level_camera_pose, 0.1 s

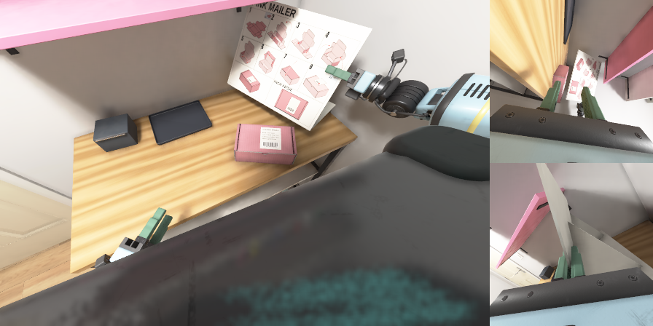R 261 289 520, -73 0 68, 59 50 63, 3. L -211 453 123, 30 8 95, 1 -100 8, 40. Base. Camera 1354, 0 84 54, 100 0 0
R565572380427500568559550563003 L447613281530508595501400508040 B500500500

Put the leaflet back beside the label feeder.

R559572377419499558550549571000
